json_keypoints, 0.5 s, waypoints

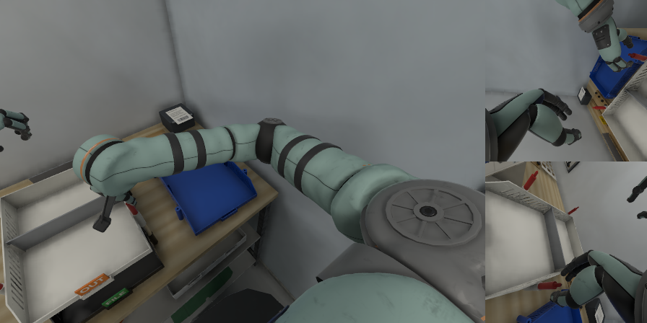R 445 16 245, 8 -22 -97, 83 56 -6, 31, tips 13 18 105, 17 61 106, 3 61 106. L 550 132 397, 55 5 -84, -27 95 -12, 28, tips 12 -19 105, 18 -60 106, 3 -60 105. Base. Head -34 46. Camera 76 -44 668, 55 -39 -74, -56 -83 2
{"right": {"points": [435.5, 41.8, 361.3, 424.0, 1.3, 246.1, 465.7, 29.7, 243.0], "thumb": [12.8, 18.0, 104.8], "index": [17.2, 61.4, 105.7], "middle": [3.0, 60.9, 105.7]}, "left": {"points": [484.8, 125.9, 497.5, 543.8, 154.3, 394.2, 556.8, 108.8, 400.2], "thumb": [12.4, -19.4, 104.9], "index": [17.6, -59.8, 105.5], "middle": [2.9, -59.7, 105.3]}, "base": [0.0, 0.0, 0.000], "head": [-0.600, 0.800]}

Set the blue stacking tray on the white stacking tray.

{"right": {"points": [435.3, 41.3, 380.6, 423.9, 0.9, 265.5, 465.3, 29.0, 262.4], "thumb": [12.9, 17.4, 104.8], "middle": [3.0, 61.2, 105.7]}, "left": {"points": [484.6, 125.8, 497.6, 543.5, 154.3, 394.2, 556.7, 108.6, 400.2], "thumb": [12.6, -20.0, 104.9], "index": [17.3, -60.3, 105.3], "middle": [2.9, -59.6, 105.3]}, "head": [-0.599, 0.799]}
